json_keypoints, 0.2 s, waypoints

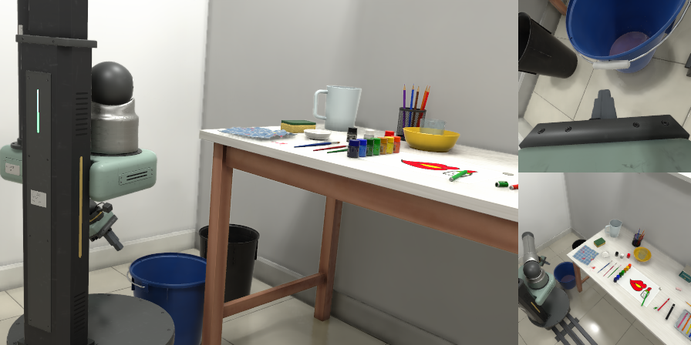R 400 258 289, 38 -48 -79, -92 -14 -36, 0. Base. Camera -1049 -941 974, 88 42 -21, 44 -89 8
{"arm": {"points": [354.9, 315.9, 383.5, 409.4, 259.2, 292.3, 390.9, 256.4, 285.2]}, "base": [0.0, 0.0, 0.000]}

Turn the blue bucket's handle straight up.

{"arm": {"points": [357.0, 311.6, 377.0, 411.4, 254.9, 285.8, 392.9, 252.1, 278.7]}, "base": [0.0, -0.1, 0.000]}
